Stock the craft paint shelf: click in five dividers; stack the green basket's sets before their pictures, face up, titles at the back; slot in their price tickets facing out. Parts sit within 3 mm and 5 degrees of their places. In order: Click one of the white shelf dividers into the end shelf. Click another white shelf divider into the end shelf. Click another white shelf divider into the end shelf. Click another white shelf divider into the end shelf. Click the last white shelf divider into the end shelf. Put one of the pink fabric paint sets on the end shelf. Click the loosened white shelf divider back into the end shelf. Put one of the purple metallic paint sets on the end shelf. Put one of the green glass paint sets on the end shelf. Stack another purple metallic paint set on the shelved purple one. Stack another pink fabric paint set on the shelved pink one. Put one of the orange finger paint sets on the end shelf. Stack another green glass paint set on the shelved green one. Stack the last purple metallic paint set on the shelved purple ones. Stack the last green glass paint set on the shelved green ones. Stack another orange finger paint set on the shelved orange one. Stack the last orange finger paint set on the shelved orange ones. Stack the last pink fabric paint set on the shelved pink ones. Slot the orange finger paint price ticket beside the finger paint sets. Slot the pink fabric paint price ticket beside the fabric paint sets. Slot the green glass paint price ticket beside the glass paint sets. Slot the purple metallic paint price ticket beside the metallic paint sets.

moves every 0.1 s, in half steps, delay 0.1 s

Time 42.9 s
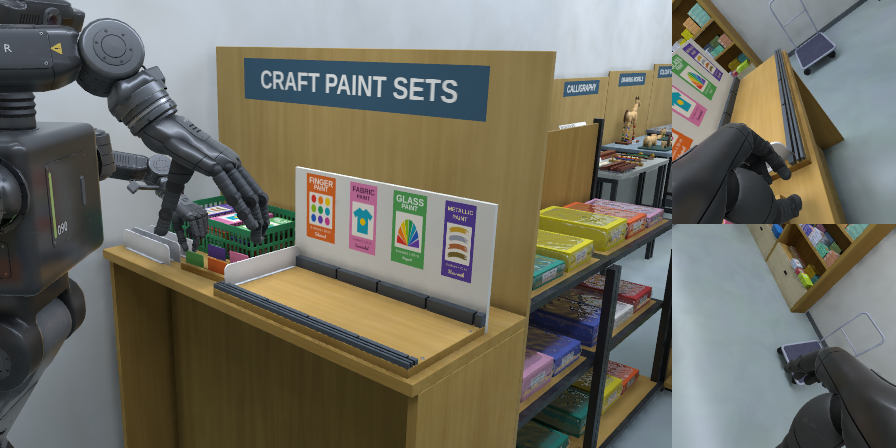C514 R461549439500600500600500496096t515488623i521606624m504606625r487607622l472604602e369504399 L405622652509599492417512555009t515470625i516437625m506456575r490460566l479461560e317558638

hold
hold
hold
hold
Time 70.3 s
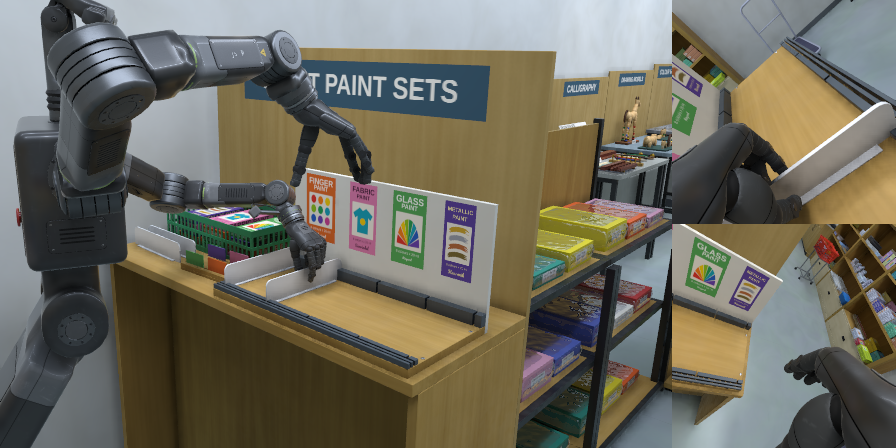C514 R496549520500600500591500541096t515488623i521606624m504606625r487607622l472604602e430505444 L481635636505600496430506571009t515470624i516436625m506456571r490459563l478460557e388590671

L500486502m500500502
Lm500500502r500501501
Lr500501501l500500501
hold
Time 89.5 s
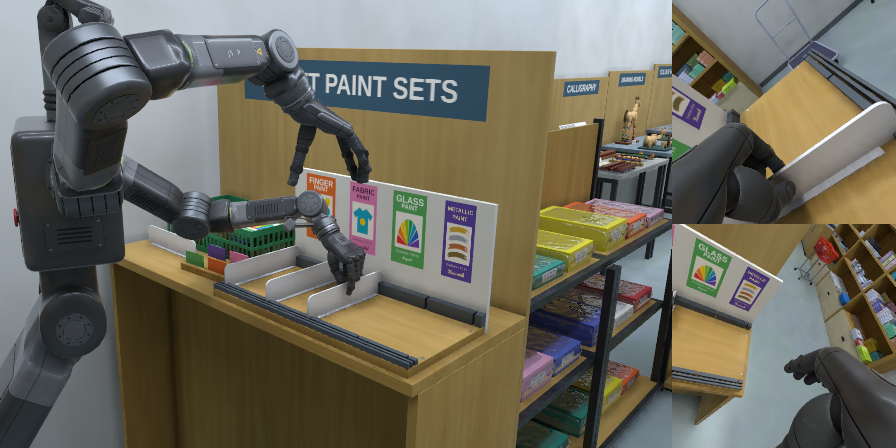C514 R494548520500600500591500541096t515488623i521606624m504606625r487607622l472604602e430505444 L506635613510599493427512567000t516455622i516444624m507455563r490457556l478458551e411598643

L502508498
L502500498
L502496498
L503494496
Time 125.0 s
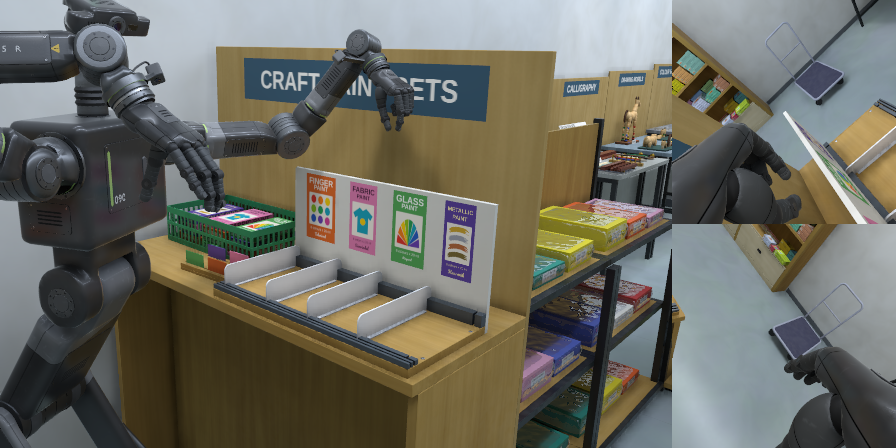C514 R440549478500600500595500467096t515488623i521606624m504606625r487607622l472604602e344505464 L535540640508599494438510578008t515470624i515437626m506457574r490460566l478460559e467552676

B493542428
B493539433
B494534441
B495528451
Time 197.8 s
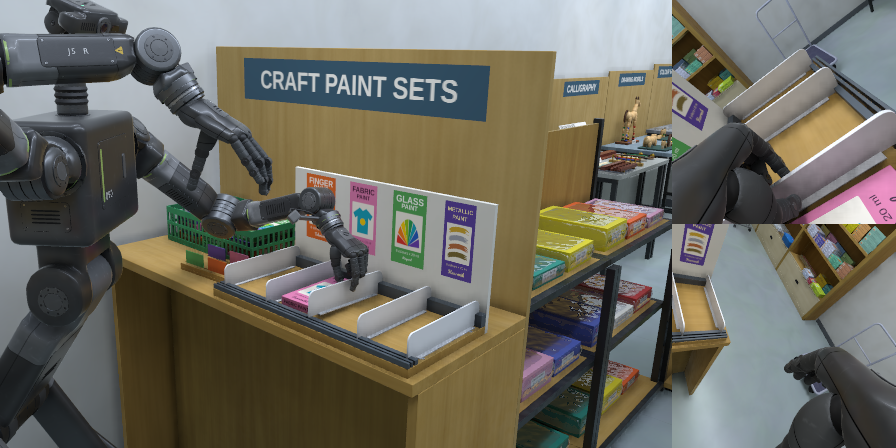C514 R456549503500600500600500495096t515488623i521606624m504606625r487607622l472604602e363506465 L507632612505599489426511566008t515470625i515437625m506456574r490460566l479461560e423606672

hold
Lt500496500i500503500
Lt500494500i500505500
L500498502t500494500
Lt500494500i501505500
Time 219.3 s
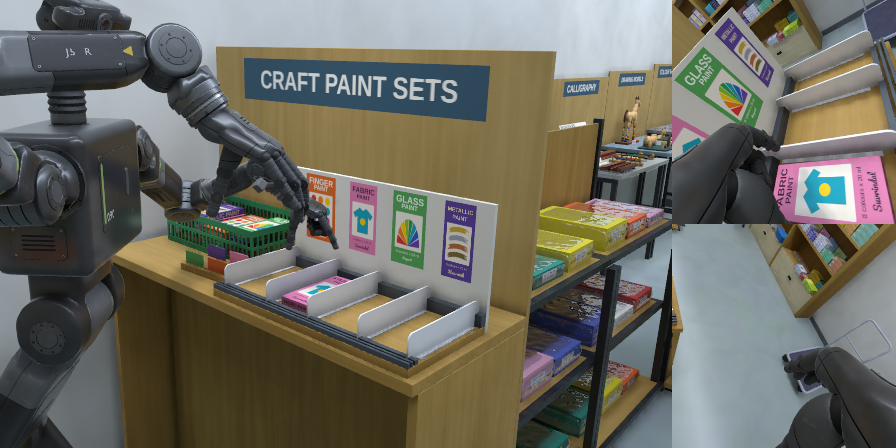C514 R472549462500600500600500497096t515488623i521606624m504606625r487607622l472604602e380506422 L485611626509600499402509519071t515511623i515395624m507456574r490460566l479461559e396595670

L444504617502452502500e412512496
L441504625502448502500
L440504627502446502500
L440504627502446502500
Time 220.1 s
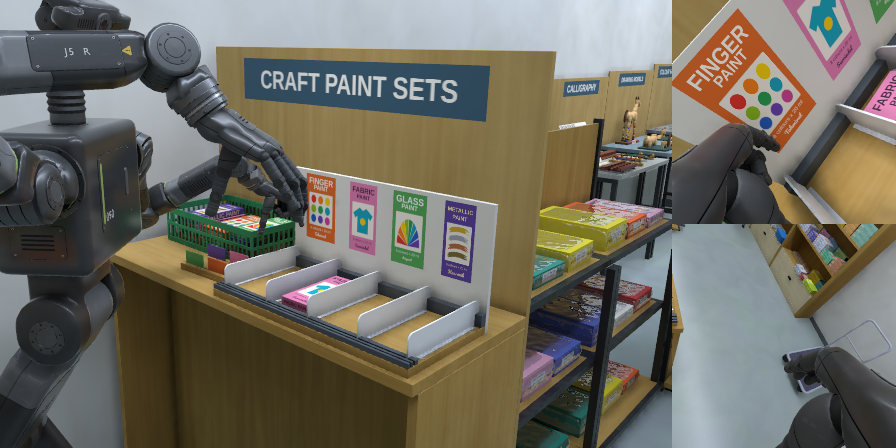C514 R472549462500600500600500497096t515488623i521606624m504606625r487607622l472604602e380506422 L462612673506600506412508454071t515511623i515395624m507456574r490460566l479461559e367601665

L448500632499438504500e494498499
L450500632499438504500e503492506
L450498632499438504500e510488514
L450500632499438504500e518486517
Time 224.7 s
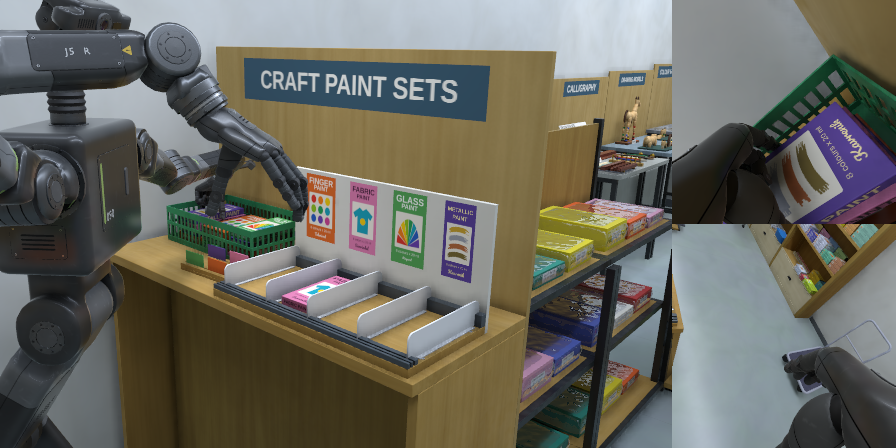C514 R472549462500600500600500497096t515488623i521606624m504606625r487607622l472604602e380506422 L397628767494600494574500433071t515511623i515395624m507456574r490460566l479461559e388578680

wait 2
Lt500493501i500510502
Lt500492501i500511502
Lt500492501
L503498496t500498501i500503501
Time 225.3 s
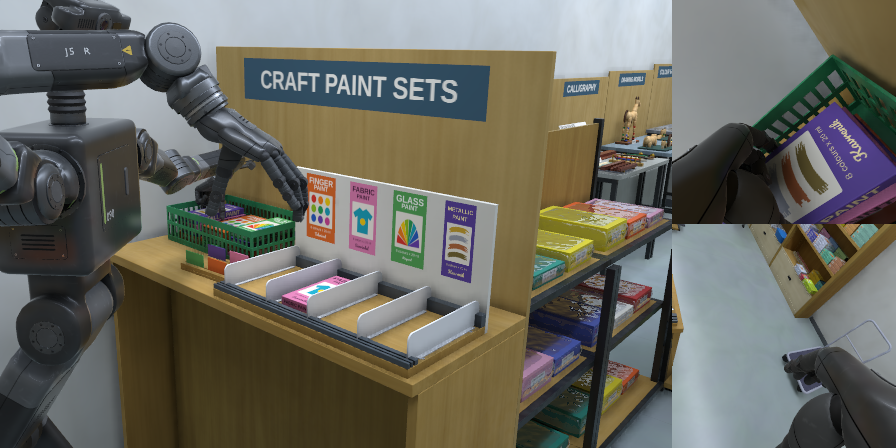C514 R472549462500600500600500497096t515488623i521606624m504606625r487607622l472604602e380506422 L397628768494600494574500433063t515506624i515402625m507456574r490460566l479461559e388577680

Lt500491502i500508502m500501499r500500499l500500499
Lt500485503i500515502m500500497r500500497l500500497
Lt500481502i500518502l501500497
L502498498t500483502m500500497r500500497
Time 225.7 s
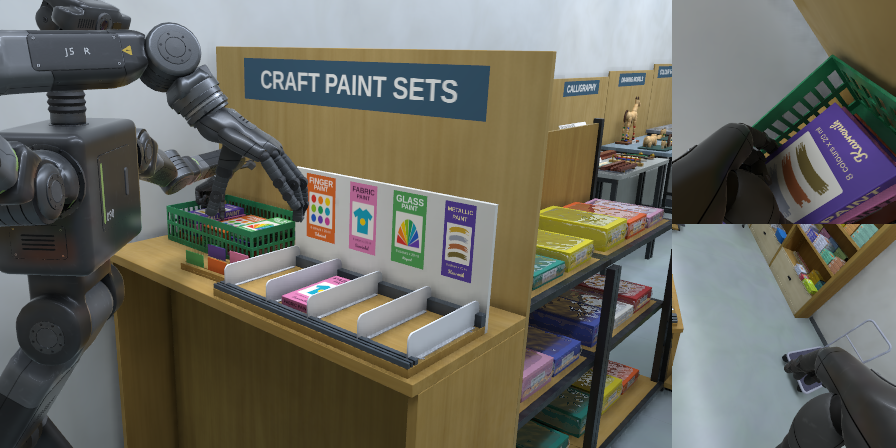C514 R472549462500600500600500497096t515488623i521606624m504606625r487607622l472604602e380506422 L397628767494600495574501433061t515505625i515403626m507456573r490460565l479461558e388578680

Lm500500497r500500497l501499498
Lm500500497l501499498
Lm500500497r500500497l500500498
Lm500500497r500500497l500500498
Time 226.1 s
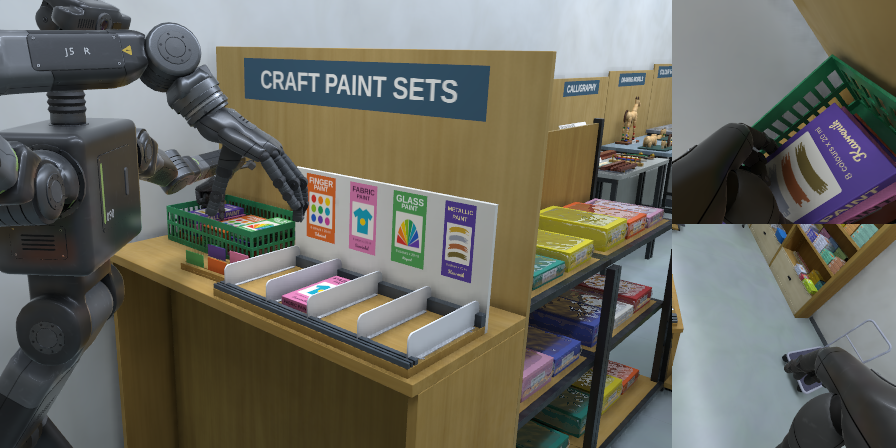C514 R472549462500600500600500497096t515488623i521606624m504606625r487607622l472604602e380506422 L397628767494600494574501433059t515504625i515404626m507456569r490460561l479460555e388578680

L502496498
L500492498m500500497r500499497l500499498
L501486496
L503480496
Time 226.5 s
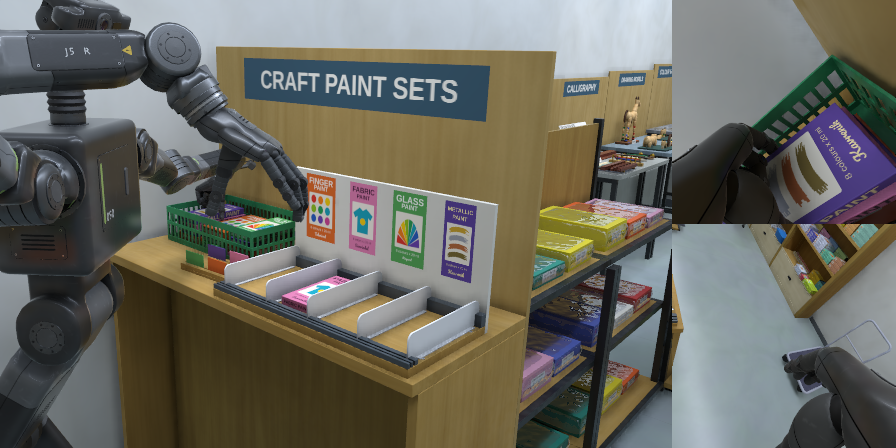C514 R472549462500600500600500497096t515488623i521606624m504606625r487607622l472604602e380506422 L397628767494600494574501433059t515504625i515404626m507456565r491460558l479460553e388577680

L503474496m500499498r499499499l500499499
L502472498
L502476498
Li501517502r500498499
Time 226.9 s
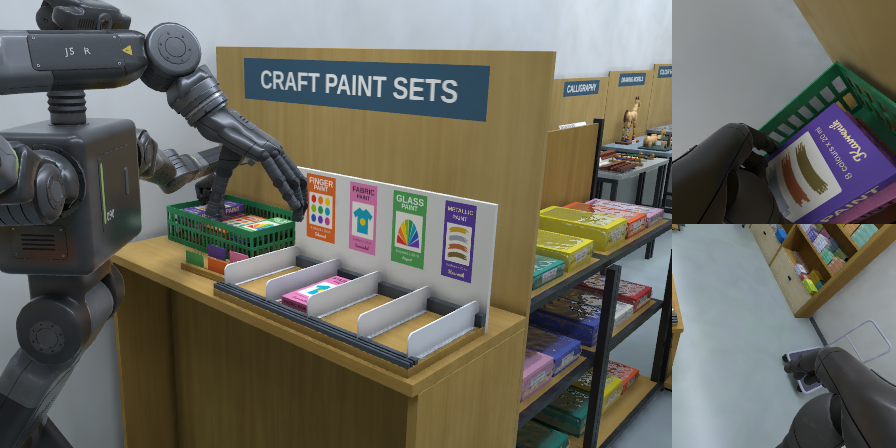C514 R472549462500600500600500497096t515488623i521606624m504606625r487607622l472604602e380506422 L397625767494600494574500433059t515504625i515404626m507455563r490458556l478459551e387577680

hold
hold
L500484498
L503472496500502500500
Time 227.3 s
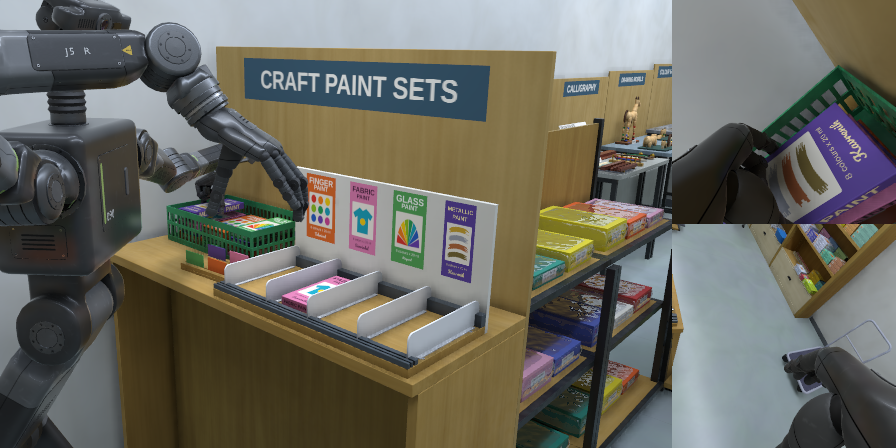C514 R472548462500600500600500497096t515488623i521606624m504606625r487607622l472604602e380506422 L397623767494600494574500433060t515504625i515404626m507455562r490457556l478459551e387576680

L508452489500506500500
L513444480500512500500
L528444459500526500500
L541456439500540500500
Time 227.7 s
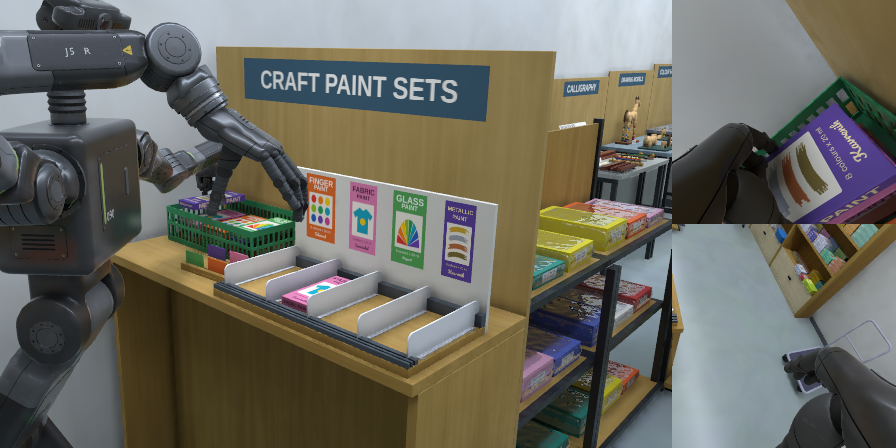C514 R472549462500600500600500497096t515488623i521606624m504606625r487607622l472604602e380506422 L399615765494600495570500428060t515504625i515404626m507455562r490457556l478459551e384577680

L556474415500556502500e442568466
L566490398500568500500e439570459
L574500389500574500500e443564458
L574502389500574500500e453552459
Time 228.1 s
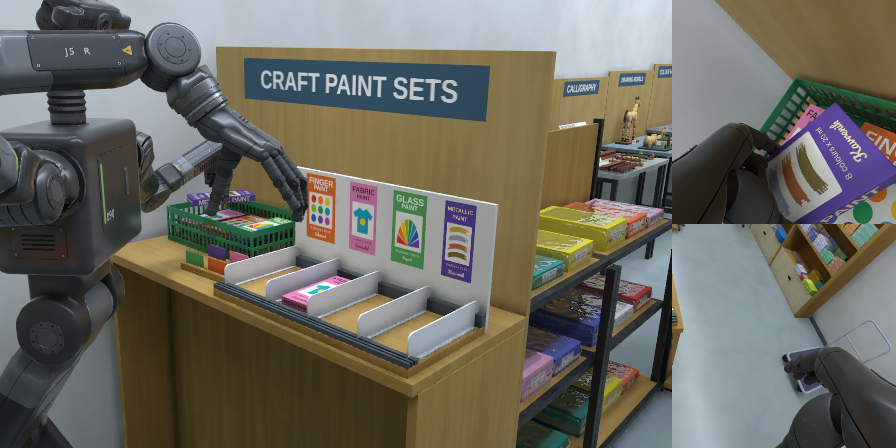C514 R472549462500600500600500497096t515488623i521606624m504606625r487607622l472604602e380506422 L410611748492600498536501407060t515504625i515404626m507455562r490457556l478459551e373589674

L576502389498576500500e460540464
L578504387498576500500e466532467
L578506387498576500500e472528472
L576504387498576500500e477522477
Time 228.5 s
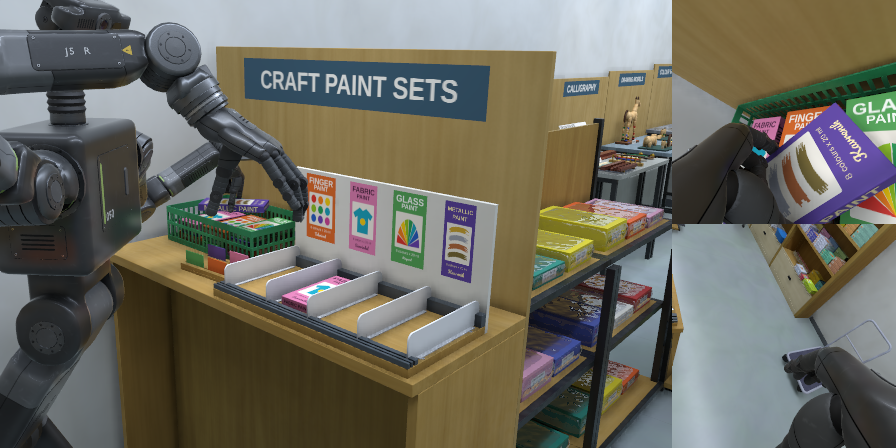C514 R472548462500600500600500497096t515488623i521606624m504606625r487607622l472604602e380506422 L424611727492600503486502401060t515504625i515404626m507455562r490457556l478459551e364598667

L576504387498574500500e482516481
L576502387498570498500e489510488
L574504383498562500500
L573502381498552500500
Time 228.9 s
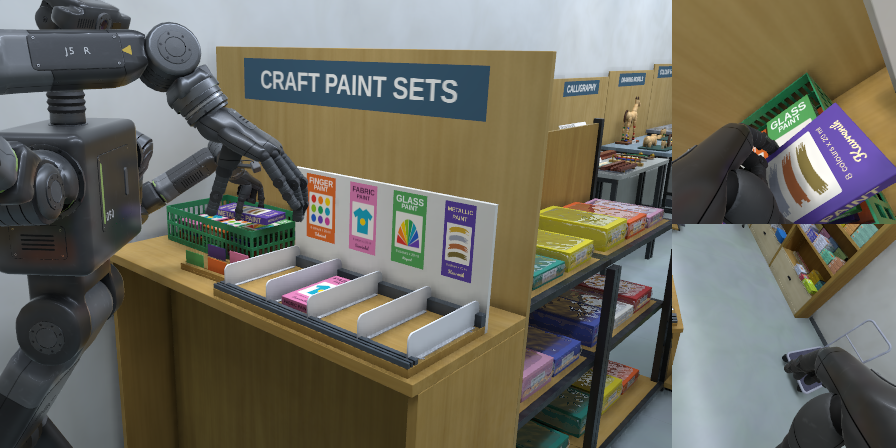C514 R472549462500600500600500497096t515488623i521606624m504606625r487607622l472604602e380505422 L438612705494600506441502419060t515504625i515404626m507455562r490457556l478459551e361601663

L571500376498540500500
L570500374498532500500
L570498372498526500500
L568498372498524500500e553484525
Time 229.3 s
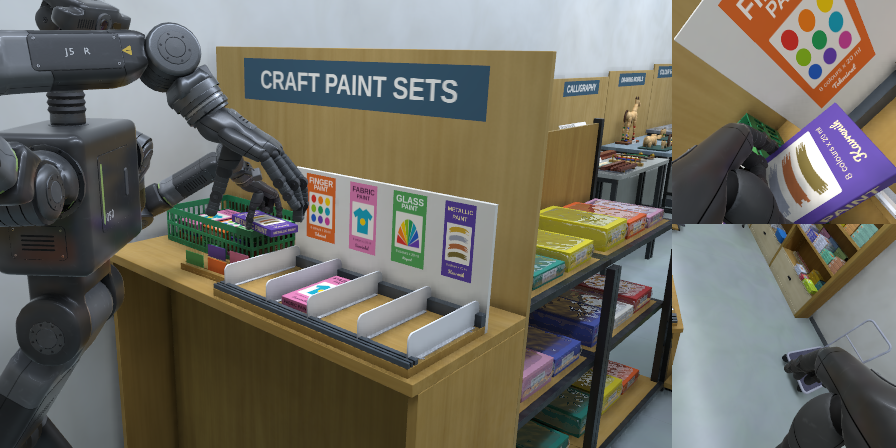C514 R472549462500600500600500497096t515488623i521606624m504606625r487607622l472604602e380506422 L452613681495600508422501438060t515504625i515404626m507455562r490457556l478459551e364601664

L566498374498524500500
L566500374498524500500
L568500374496524499500
L568498374496524499500
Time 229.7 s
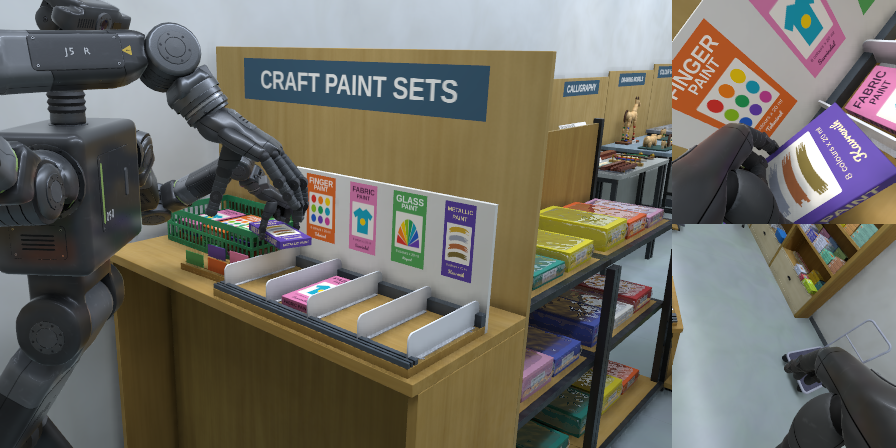C514 R472549462500600500600500497096t515488623i521606624m504606625r487607622l472604602e380506422 L464613656496600508413501451060t515504625i515404626m507455562r490457556l478459551e377598669

L570498374498524500500
L571498376498526500500e618524464
L579500382498530500500
L586502387498536500500
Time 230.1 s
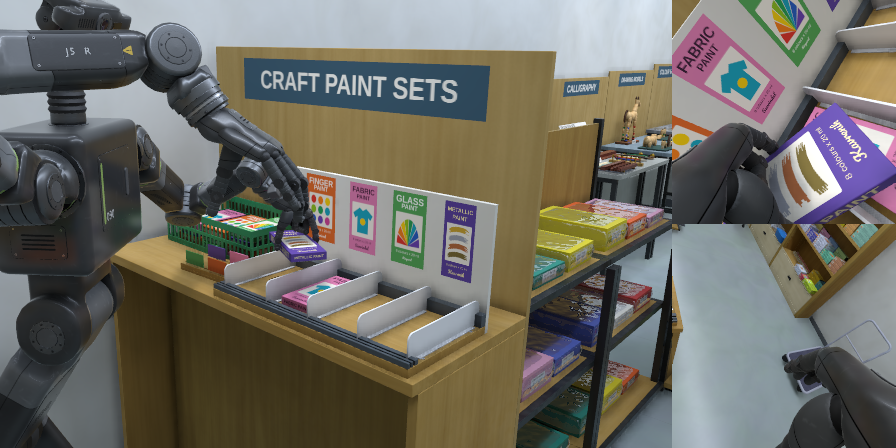C514 R472549462500600500600500497096t515488623i521606624m504606625r487607622l472604602e380505422 L477613632497600508406500467060t515504625i515404626m507455562r490457556l478459551e399598668

L595504398498542498500
L603506407498546498500
L609506414498550498500
L610506416498552498500
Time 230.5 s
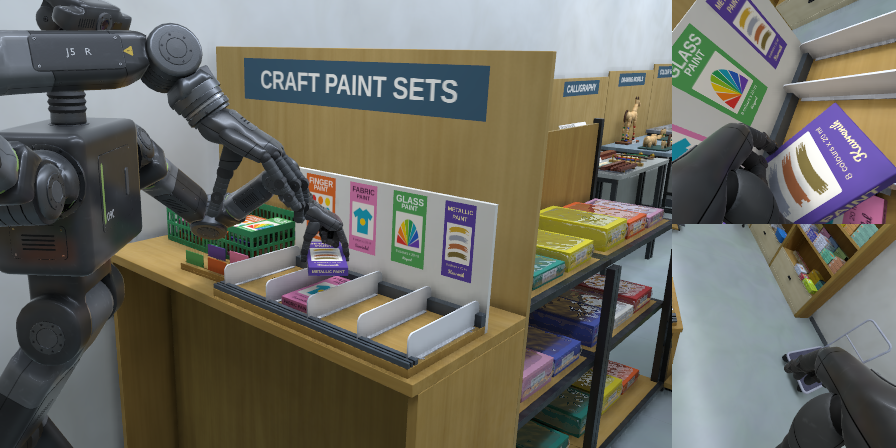C514 R472549462500600500600500497096t515488623i521606624m504606625r487607622l472604602e380505422 L497615612500600508400500495059t515504625i515404626m507455562r490457556l478459551e418602655

L612506416498552498500
L612508416498552498500
L612508416498552498500
L612508418498552498500
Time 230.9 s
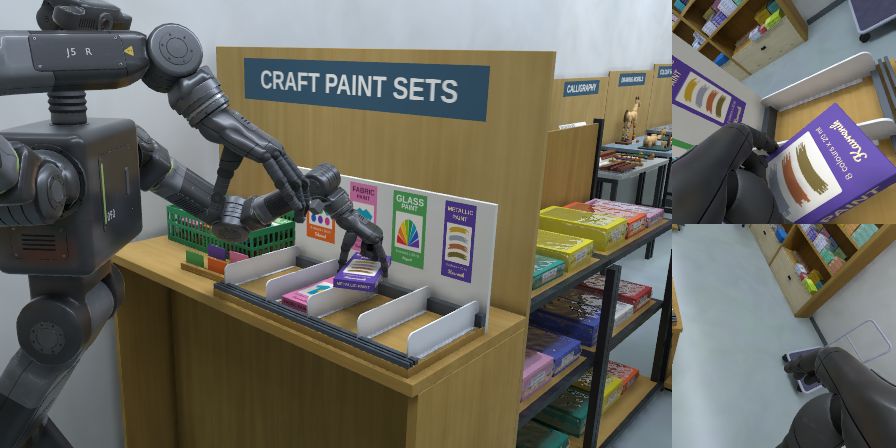C514 R472549462500600500600500497096t515488623i521606624m504606625r487607622l472604602e380505422 L519617595502600508405500531060t515504625i515404626m507455562r490457556l478459551e435600643

L606508422498550498500
L599510427498546498500
L581514440498538498500
L558516457499528496500
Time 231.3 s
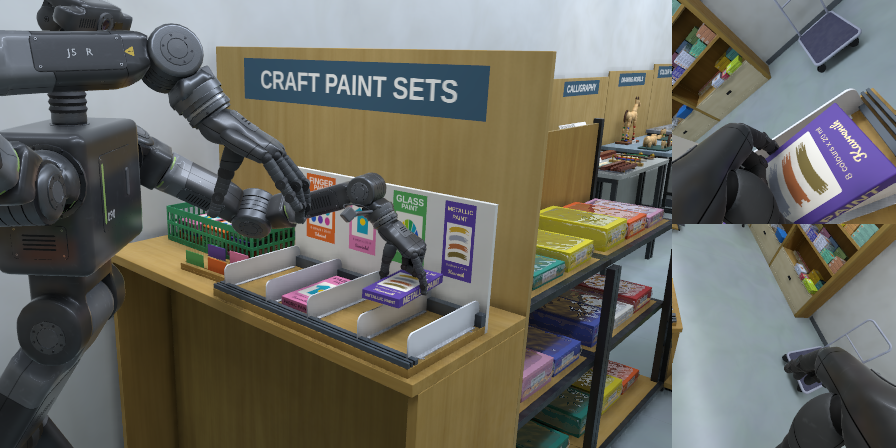C514 R472549462500600500600500497096t515488623i521606624m504606625r487607622l472604602e380505422 L539619579504600506420499560059t515504625i515404626m507455562r490457556l478459551e450592627

L531516478498516498500
L513512494498506498500
L504506503
hold
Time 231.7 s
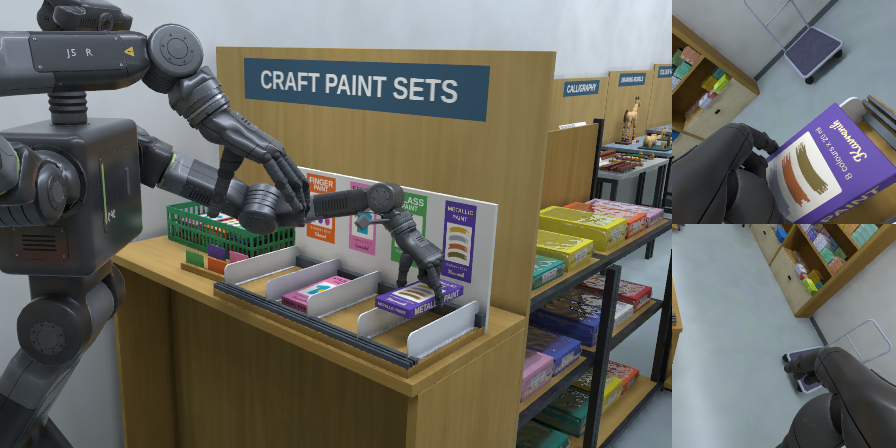C514 R472549461500600500600500497096t515488623i521606624m504606625r487607622l472604602e380506422 L545622574506600505427500568060t515504625i515404626m507455562r490457556l478459551e456587617

hold
hold
hold
hold
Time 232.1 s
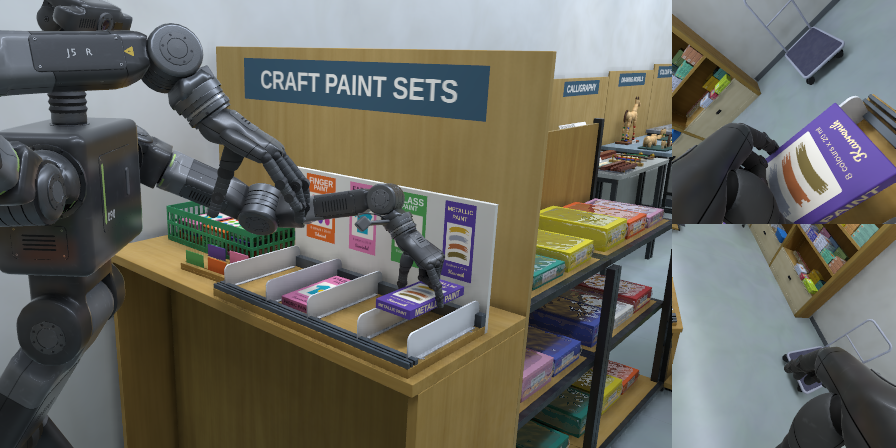C514 R472549461500600500600500497096t515488623i521606624m504606625r487607622l472604602e380506422 L546623574506600505427501568060t515504625i515404626m507455562r490457556l478459551e455587617

L495496503
L493496507
hold
hold
hold
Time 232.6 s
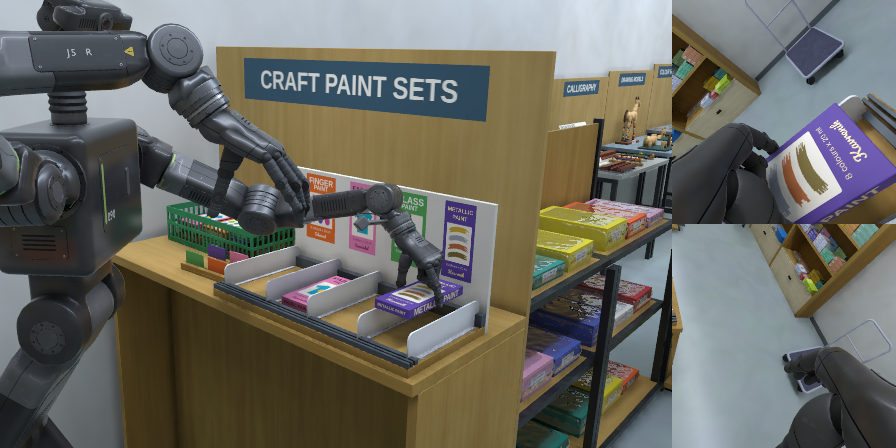C514 R472549461500600500600500497096t515488623i521606624m504606625r487607622l472604602e380506422 L545623575506600505427501568060t515504625i515404626m507455562r490457556l478459551e455588618

L500504502
L500512500500500498500
L498522500
L498528500
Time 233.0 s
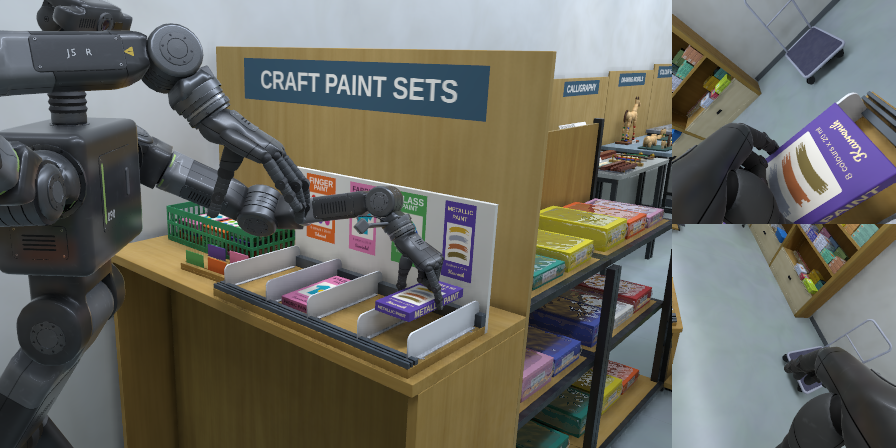C514 R472549461500600500600500497096t515488623i521606624m504606625r487607622l472604602e380506422 L545625575507600505427501568060t515504625i515404626m507455562r490457556l478459551e455588618

L498530502
L498532502
L498534502
L498538502
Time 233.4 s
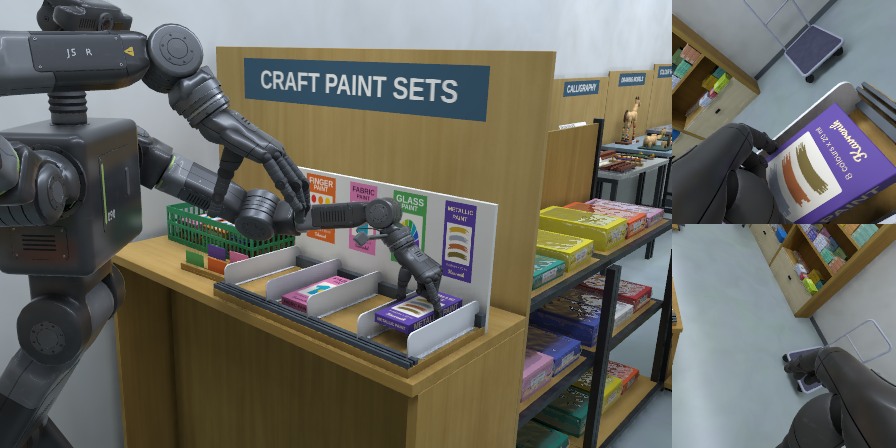C514 R472549461500600500600500497096t515488623i521606624m504606625r487607622l472604602e380506422 L545632575507600505427501568060t515504625i515404626m507455562r490457556l478459551e454590617

L498540502
L497540504
L498530502
L498516502
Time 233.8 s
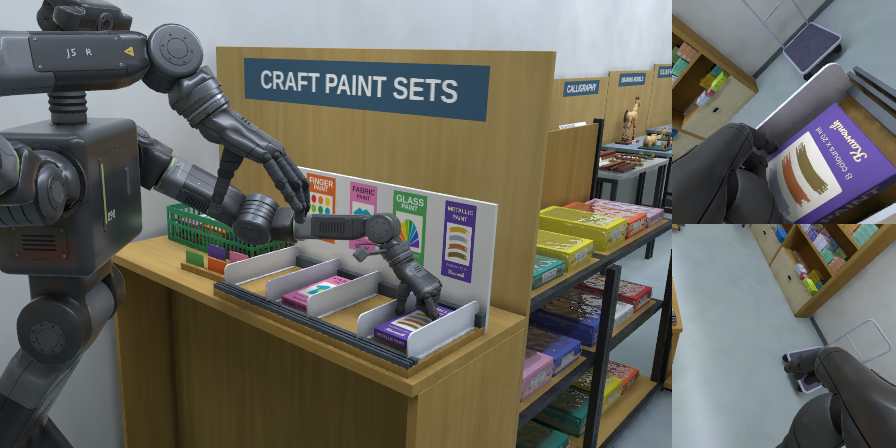C514 R472549461500600500600500497096t515488623i521606624m504606625r487607622l472604602e380506422 L545640575506600505426501568060t515504625i515404626m507455562r490457556l478459551e453593615

hold
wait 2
Lt501487502i500512501
Lt500496501i500504501
Lt500501500i500499500
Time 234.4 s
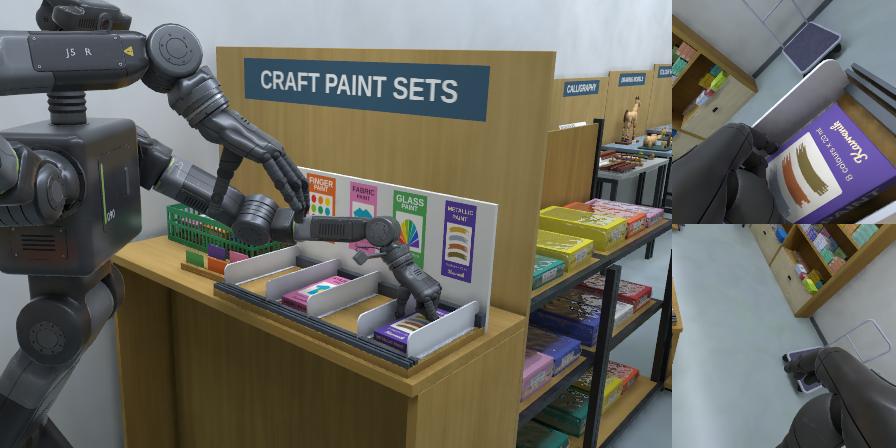C514 R472549461500600500600500497096t515488623i521606624m504606625r487607622l472604602e380505422 L545641574507600506427501568060t514505625i515405626m507455562r490457556l478459551e453593614

Lt500501500i500499500
Lt500502500i500499500
Lt500502500i500499500
Lt500503499i500499500
